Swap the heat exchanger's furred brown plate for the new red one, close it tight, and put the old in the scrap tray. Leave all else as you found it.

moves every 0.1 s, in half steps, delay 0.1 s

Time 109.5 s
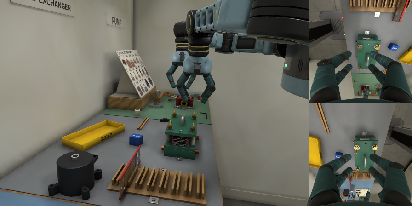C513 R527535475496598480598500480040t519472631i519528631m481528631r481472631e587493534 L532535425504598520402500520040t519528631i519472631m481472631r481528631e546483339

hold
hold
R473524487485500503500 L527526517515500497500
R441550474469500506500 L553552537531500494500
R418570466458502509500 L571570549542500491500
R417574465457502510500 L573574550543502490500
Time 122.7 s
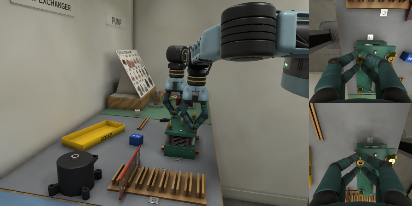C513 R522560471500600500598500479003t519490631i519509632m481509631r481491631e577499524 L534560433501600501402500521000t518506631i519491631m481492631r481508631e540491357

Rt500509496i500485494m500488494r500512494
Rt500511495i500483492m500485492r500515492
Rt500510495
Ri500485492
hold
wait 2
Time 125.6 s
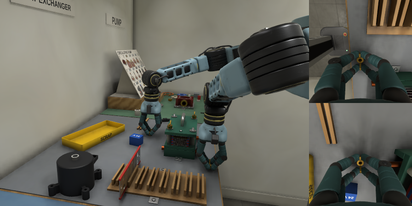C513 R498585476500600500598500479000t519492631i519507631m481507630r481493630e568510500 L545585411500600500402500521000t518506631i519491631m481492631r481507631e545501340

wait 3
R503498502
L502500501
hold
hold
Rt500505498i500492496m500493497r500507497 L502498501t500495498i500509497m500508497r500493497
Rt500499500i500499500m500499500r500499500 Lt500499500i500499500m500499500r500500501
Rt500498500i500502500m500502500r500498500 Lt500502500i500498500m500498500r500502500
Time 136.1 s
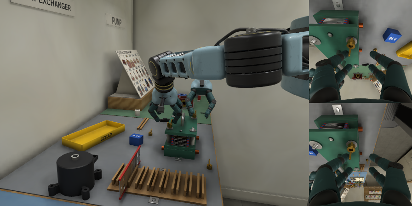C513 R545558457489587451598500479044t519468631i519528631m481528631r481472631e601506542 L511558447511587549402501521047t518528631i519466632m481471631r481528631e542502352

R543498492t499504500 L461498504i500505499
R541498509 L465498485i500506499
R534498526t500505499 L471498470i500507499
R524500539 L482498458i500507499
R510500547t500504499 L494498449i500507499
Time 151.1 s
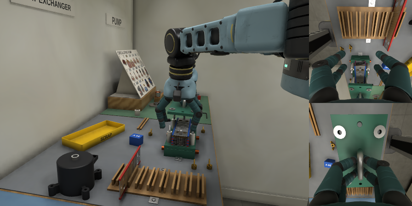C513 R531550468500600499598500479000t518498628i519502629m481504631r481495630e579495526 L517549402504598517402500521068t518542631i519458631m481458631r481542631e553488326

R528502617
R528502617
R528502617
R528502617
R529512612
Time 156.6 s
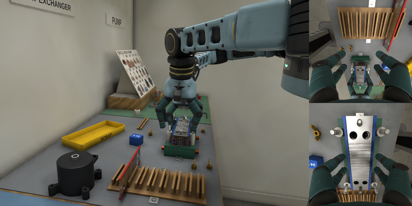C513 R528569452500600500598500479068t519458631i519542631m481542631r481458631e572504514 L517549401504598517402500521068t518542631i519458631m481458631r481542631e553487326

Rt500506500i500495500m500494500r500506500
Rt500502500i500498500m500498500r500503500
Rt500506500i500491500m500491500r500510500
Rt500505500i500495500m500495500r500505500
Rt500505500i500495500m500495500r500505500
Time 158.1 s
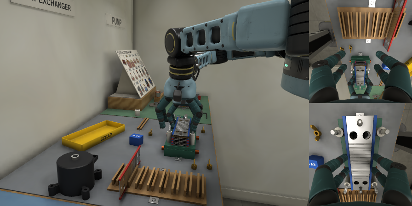C513 R528568452500600500598500479052t519466631i519534631m481534631r481466631e572504514 L517549401504598517402500521068t518542631i519458631m481458631r481542631e553487326

R502466501
R503452502
R503440504
R506436510 L503500506
R511446534 L510502535497500501500
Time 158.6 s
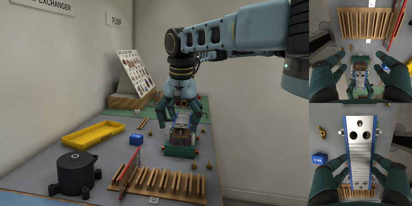C513 R528560452500600500598500479052t519466631i519534631m481534631r481466631e572500515 L517549401504598517402500521068t518542631i519458631m481458631r481542631e553487326

R516462562 L518504570493500501500
R520478587 L524504596490500501500
R523490598 L525504606489500503500
R524496601 L526506604491500504500
R525500599e556490559 L526506602491500504500
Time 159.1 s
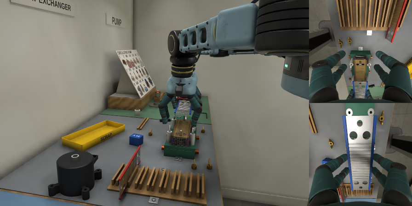C513 R530552465500600500598500479052t519466631i519534631m481534631r481466631e579497525 L520550416503599512402501521068t518542631i519458631m481458631r481542631e546487338

R525500599 L525506599492500502500
R525498599 L525506599492500502500
R525498599 L525506599492500502500
R523498598 L526510597491500504500
R523498598 L523530586494500503500
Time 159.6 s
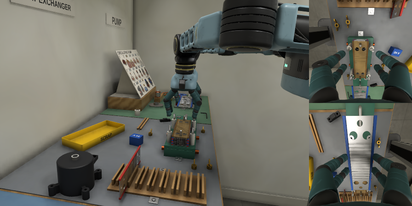C513 R535552488500600499598500479052t519466631i519534631m481534631r481466631e593495539 L525551438502600504402501521068t518542631i519458631m481458631r481542631e540487361

R522498591 L519552568494500503500
R516498562 L511574541
R509498528 L505582516
L501570498
L499548493
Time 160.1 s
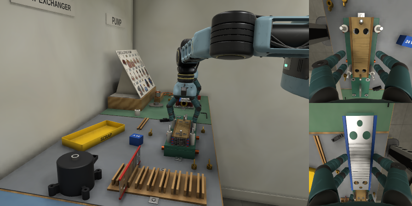C513 R539553505500600499598500479052t519466631i519534631m481534631r481466631e604495545 L528563452501600499402501521068t518542631i519458631m481458631r481542631e541492378

L501526494
hold
hold
hold
hold
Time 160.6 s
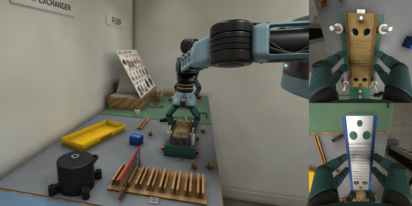C513 R539553505500600500598500479052t519466631i519534631m481534631r481466631e604495545 L528570452500600500402500521068t518542631i519458631m481458631r481542631e541496379

hold
hold
R500498496
R501498494 L502498497
hold
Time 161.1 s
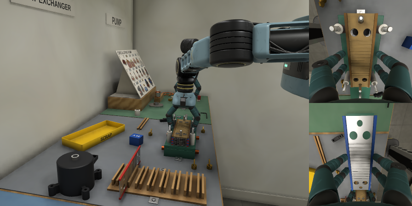C513 R539553505500600500598500479052t519466631i519534631m481534631r481466631e604495545 L528570452500600500402500521068t518542631i519458631m481458631r481542631e541496379

hold
hold
hold
Lt500489500i500510500m500511500r500489500
Lt500496500i500506500m500506500r500493500
Lt500497500i500504500m500504500r500496500
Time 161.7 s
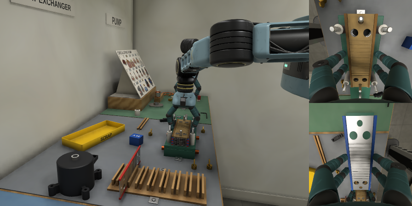C513 R539553504500600500598500479052t519466631i519534631m481534631r481466631e604495545 L528570452500600500402500521059t518537631i519462631m481463631r481537631e541496378

Lt500499500r500499500
Lt500493499i500509499m500509499r500491499
Lt500488498i500517497m500517497r500483497
Lt500486498i500522496m500522496r500478496
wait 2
Lr500480496
L501496498
L501492498
L501486498
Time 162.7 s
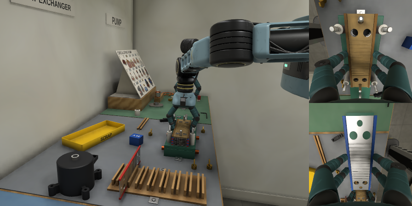C513 R539553504500600500598500479052t519466631i519534631m481534631r481466631e604495545 L528570452500600500402500521052t518534631i519465631m481465631r481534631e541496378

L502478497
L502466497
L504448497
L499434490e499462490
L494430474
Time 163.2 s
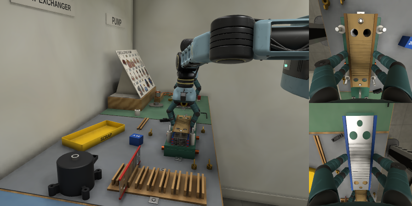C513 R539553504500600500598500479052t519466631i519534631m481534631r481466631e604495545 L528564452500600500402500521052t518534631i519465631m481465631r481534631e541493378

L485442446
L473468409
L464490384
L460502372
L461504370
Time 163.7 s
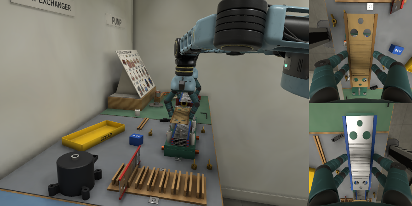C513 R539553504500600500598500479052t519466631i519534631m481534631r481466631e604495545 L523554438500600500402500521052t518534631i519465631m481465631r481534631e540486364

L461506370
L461506370
L461506370
L465520379
L469542396
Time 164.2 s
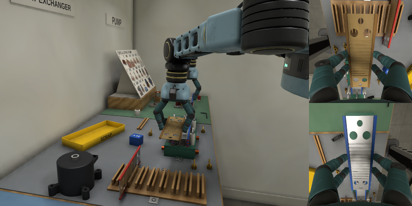C513 R539553504500600500598500479052t519466631i519534631m481534631r481466631e604495545 L514555410500600501402500521052t518534631i519465631m481466631r481534631e545487341

L479570424
L490590457e503528490
L498596483
L502584497
L503564499
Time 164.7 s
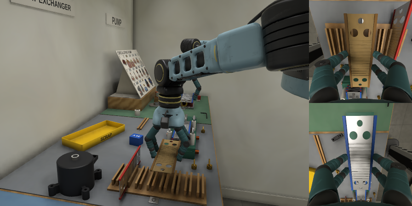C513 R539553504500600500598500479052t519466631i519534631m481534631r481466631e604495545 L509571395500600500402500521052t518534631i519465631m481466631r481534631e548493333

L503542499
L503524499
L503510499
hold
hold
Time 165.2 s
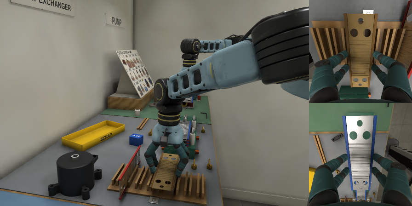C513 R539552504500600500598500479052t519466631i519534631m481534631r481466631e604495545 L509581395500600500402500521052t518534631i519465631m481466631r481534631e547497335

hold
hold
L502498501
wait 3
L503498499t500491498i500515497m500516497r500485497
L503496499t500497500i500505500m500505500r500495500
Lt500501500i500499500m500499500r500501500
L503494499t500503500i500497500m500497500r500503500
L503474499t500505500i500495500m500495500r500505500
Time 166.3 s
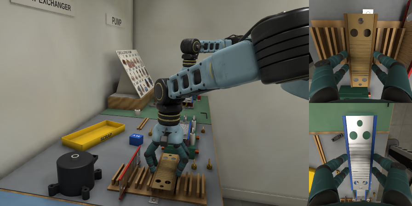C513 R539553504500600500598500479052t519466631i519534631m481534631r481466631e604495545 L509580395500600500402500521055t518535631i519464631m481464631r481535631e547497335

L501448498t500505500i500495500m500495500r500505500
L498414499i500497500m500497500
L490394497t500501500r500502500
L457400494
L424422489
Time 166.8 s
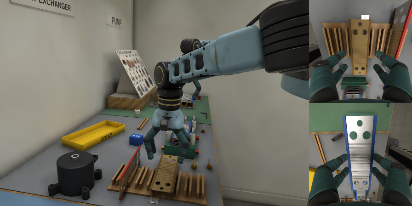C513 R539553504500600500598500479052t519466631i519534631m481534631r481466631e604495545 L508567395500600500402500521065t518541631i519460631m481460631r481541631e548492333

L393450486
L386470486
L418486491
L460494494
hold
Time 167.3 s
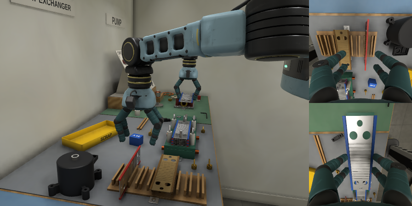C513 R539553504500600500598500479052t519466631i519534631m481534631r481466631e604495545 L488556393501600500402501521065t518541631i519460631m481460631r481541631e544489341

hold
hold
hold
hold
L502502501
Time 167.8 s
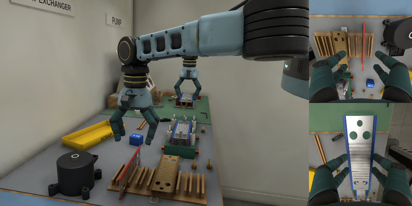C513 R539552504500600500598500479052t519466631i519534631m481534631r481466631e604495545 L487556392500600500402500521065t518541631i519460631m481460631r481541631e544489342

L502502501
hold
hold
hold
L499516497t500495500i500505500m500505500r500495500
L497532498
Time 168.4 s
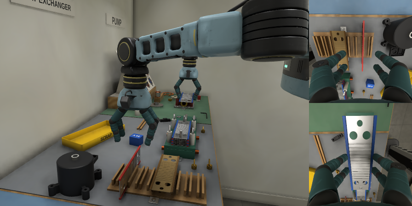C513 R539552504500600500598500479052t519466631i519534631m481534631r481466631e604495545 L487556393500600500402500521065t518541631i519460631m481460631r481541631e544490342

L496544500t500495500i500505500m500505500r500495500
L495544502t500495500i500505500m500505500r500495500
L495544502t500495500i500505500m500505500r500495500
L495544502t500495500i500505500m500505500r500495500e496516519
L497540501t500495500i500505500m500505500r500495500
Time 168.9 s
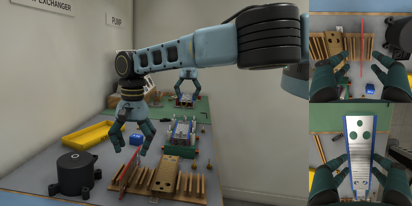C513 R539553504500600500598500479052t519466631i519534631m481534631r481466631e604495545 L485565393500600500402500521050t518533631i519466631m481466631r481534631e543494345

L500534500t500495500i500505500m500505500r500495500
L501528498t500495500i500505500m500505500r500495500
L501524498t500495500i500505500m500505500r500495500
L503522499t500496500i500505500m500506500r500495500
L503518499t500496500i500505500m500506500r500495500
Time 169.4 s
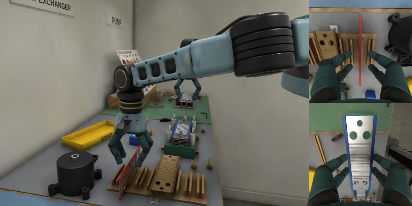C513 R539553504500600500598500479052t519466631i519534631m481534631r481466631e604495545 L484573393500600500402500521036t518525631i519473631m481473631r481527631e542497347

L503512499t500496500i500506500m500506500r500495500
Lt500496500i500506500m500506500r500495500
Lt500496500i500506500m500506500r500495500
Lt500496500i500506500m500506500r500495500
Lt500496500i500506500m500506500r500495500
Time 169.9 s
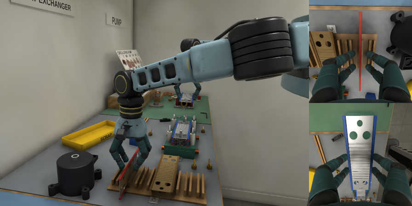C513 R539553504500600500598500479052t519466631i519534631m481534631r481466631e604495545 L484576393500600500402500521021t518519631i519481631m481482631r481520631e542498348

Lt500496500i500506500m500506500r500495500
Lt500496500i500506500m500506500r500495500
Lt500496500i500506500m500506500r500495500
Lt500496500i500506500m500506500r500495500
Lt500496500i500506500m500505500r500495500
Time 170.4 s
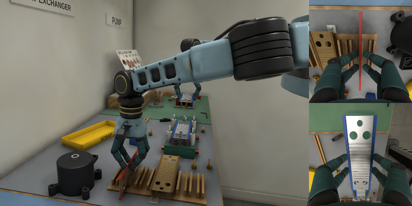C513 R539553504500600500598500479052t519466631i519534631m481534631r481466631e604495545 L484576393500600500402500521007t518513631i519490631m481491631r481513631e542498348

Lt500496500r500495500
L503496499t500496500m500501500r500495500
L503490499t500495498i500509495m500510495r500491496
L503480499t500486492i500525484m500525484r500477486
L503464499t500478485i500536472m500537472r500466474
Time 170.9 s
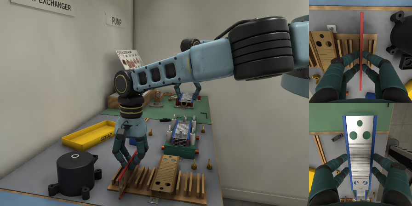C513 R539553504500600500598500479052t519466631i519534631m481534631r481466631e604495545 L484575393500600500402500521000t518508631i519494632m481494632r481508632e542498348

L503446499502500501500t500476484i500537469m500538469r500464471
L506420501505502503500t500477485i500536470m500537470
L512398502514502508500t500478486i500536471r500465472
L524388507538500519500
L534392510562496528500
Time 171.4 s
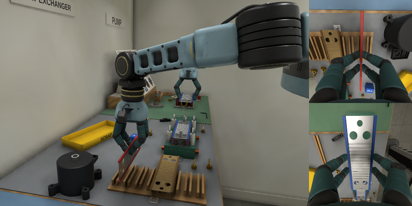C513 R539553504500600500598500479052t519466631i519534631m481534631r481466631e604495545 L485562394498600503402497522000t518507629i519496630m481496631r481507630e544492343

L542402515581490532500
L547414519589482529500
L552428527591476521500
L555438533592470515500
L557450541593468506500
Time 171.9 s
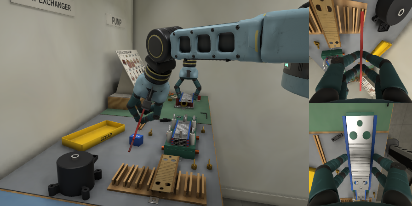C513 R539552504500600500598500479052t519466631i519534631m481534631r481466631e604495545 L493541399475581554405469502000t518507629i519496630m481496631r481507630e562492316

L560458545591466501500
L554470542580468492500
L547478538569472488500
L541484537560478488500
L538490535552480485500
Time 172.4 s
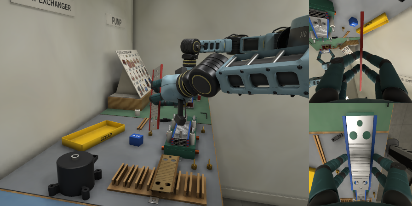C513 R539552504500600500598500479052t519466631i519534631m481534631r481466631e604495545 L504532409457536583410480462000t518507629i519496630m481496631r481507630e576496306

L536494534547480483500e515562502
L534496533545480482500e517574507
L534498533546480480500e516578512
L538498538555476471500
L545502546566472464500
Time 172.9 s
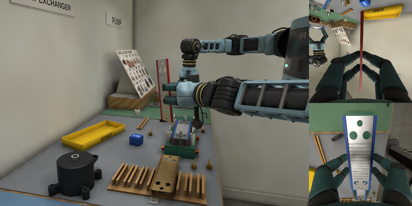C513 R539552504500600500598500479052t519466631i519534631m481534631r481466631e604495545 L511530416446511584417509446000t518507629i519496630m481496631r481506630e580509306

L549506552574468454500
L549510552574466450500
L547512552572466446500
L545516551569466442500
L544520552567464439500e541612606
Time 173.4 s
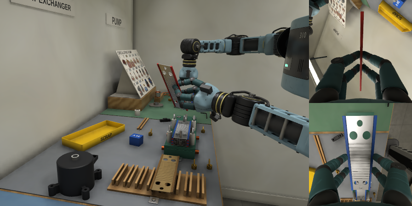C513 R539552504500600500598500479052t519466631i519534631m481534631r481466631e604495545 L520531427427491568443563448000t518507629i519496630m481496631r481507630e584533317

L543524554563464437500e549604621
L543532558555460435500e555594639
L541542562550458432500
L539556565537454429500
L536570566527454432500
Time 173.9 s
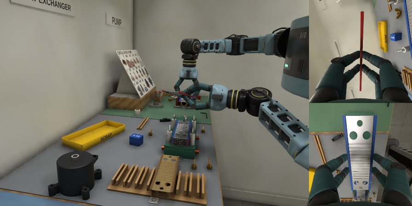C513 R539552504500600500598500479052t519466631i519534631m481534631r481466631e604495545 L528538439409506541496597478000t518507629i519496630m481496631r481507630e596556344

L528586560513464448500
L519594547503476465500
L509572528
L504538509
hold
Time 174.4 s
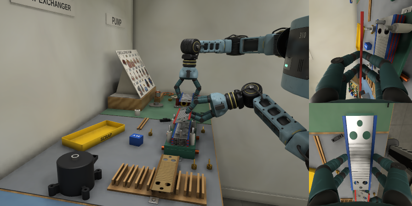C513 R539553505500600500598500479052t519466631i519534631m481534631r481466631e604495545 L533557451408535519534594492000t518507629i519496630m481496631r481507630e607560370

hold
hold
Lt500478487r500464471
hold
hold
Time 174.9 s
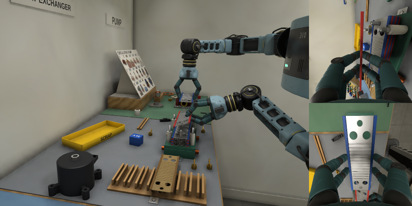C513 R539553504500600500598500479052t519466631i519534631m481534631r481466631e604495545 L533558451409536519535593492000t518507629i519496630m481496631r481506630e607560370

L500496496
hold
hold
hold
L501514498500498500500
L500530500502496501500e495500497
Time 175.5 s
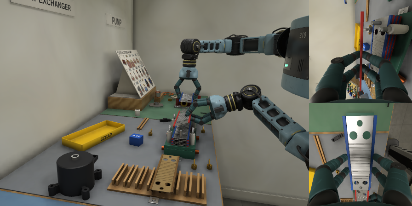C513 R539553504500600500598500479052t519466631i519534631m481534631r481466631e604495545 L533558451409536519535593492000t518507629i519496630m481496631r481506630e607560370

L500536500
L501530498
L501524498
L502522497
L502514497
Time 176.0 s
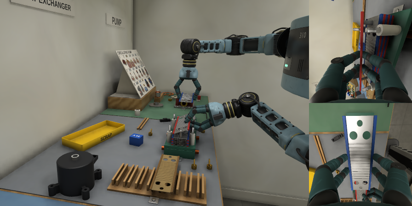C513 R539553504500600500598500479052t519466631i519534631m481534631r481466631e604495545 L533565451408535518535594494000t518507629i519496630m481496631r481506630e606560369

hold
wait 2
Lt500484491i500529480m500530479r500471480
L503494499t500494498i500511495m500511495r500489495
L504494497t500501500i500499500m500499500r500501500
L506494497t500503500i500497500m500497500r500503500
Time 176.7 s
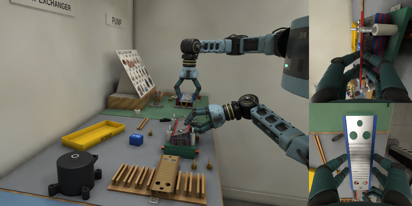C513 R539553504500600500598500479052t519466631i519534631m481534631r481466631e604495545 L533566451408536518535593493000t518507630i519496630m481495631r481507631e607560369

L512498495t500504499i500495499m500495499r500504499
L517500494t500506500i500492499m500492499r500505499
L519504495t500507501i500491500m500492500r500505500
L517506494t500504501i500495500m500495500
L515508494t500500501i500498501
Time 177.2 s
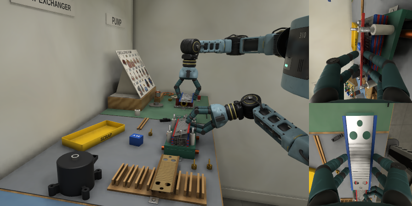C513 R539553504500600500598500479052t519466631i519534631m481534631r481466631e604495545 L535566450408536518535593493011t518515630i519487630m481487631r481514631e608560368

L515508494
L519502495i500502499m500503499r500497499
L521490491t500495498i500510497m500510497r500489497
L519452487501504503500t500499500i500500501m500500501r500499500
L508416482500508512500i500498501r500502501
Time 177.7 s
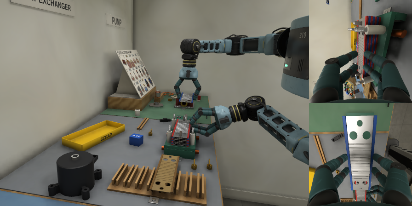C513 R539553504500600500598500479052t519466631i519534631m481534631r481466631e604495545 L538567450408535518535593494010t518514631i519488630m481488630r481512630e610560367

L495398468496526532500t500502501e466496430
L484404454489544556500
L476424445477558570500m500499500
Rr500521495 L472442443462562575500
L471460445450560573500
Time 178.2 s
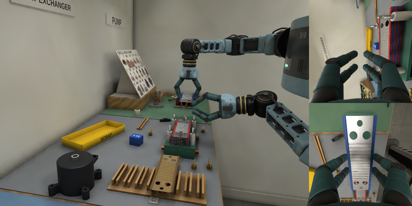C513 R539553504500600500598500479052t519466631i519534631m481534631r481466631e604495545 L537548443408512538506598483012t518514631i519486631m481486631r481514631e602558349

R501498494 L472470448442558571500
R495498468 L474478449437556568500
R489498434 L474482449432556565500
R482498410 L470486447427554560500
R480498404 L469486446428552554500
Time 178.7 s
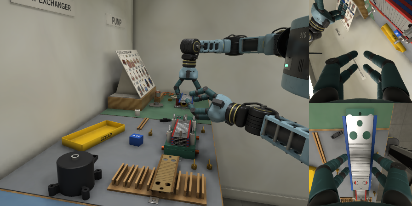C513 R538553499500600500598500479052t519466631i519534631m481534631r481466631e600495543 L532541433434495575444570455012t518514631i519486631m481486631r481514631e586534318

R485498420 L473490450440542542500
R492498441e458496472 L480492461451532530500
R495498456 L486494472460524521500
R495498460 L489494475464522519500
R494498462 L487496474466520515500
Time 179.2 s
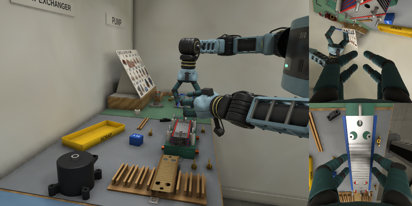C513 R534552483500600500598500479052t519466631i519534631m481534631r481466631e589496536 L526539423459516590414527456012t518514631i519486631m481486631r481514631e580511307

R493498464 L486498472467520514500
R495498465 L484498471468518512500e480430498
R496498466 L486498472467516509500e488448500
R495498468 L487498474467516509500e490462501
R495498468 L487500474466516508500
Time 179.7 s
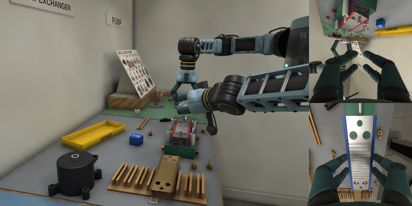C513 R532552474500600500598500479052t519466631i519534631m481534631r481466631e584496531 L524539418470534589407508465012t518514631i519486631m481486631r481514631e577497305

R494498458 L486502472458522509500
R489498439 L481506460441532508500
R485502420 L476512450421540506500
R484506411 L476518450407544503500
R486518419 L478522458402546498500e404452577
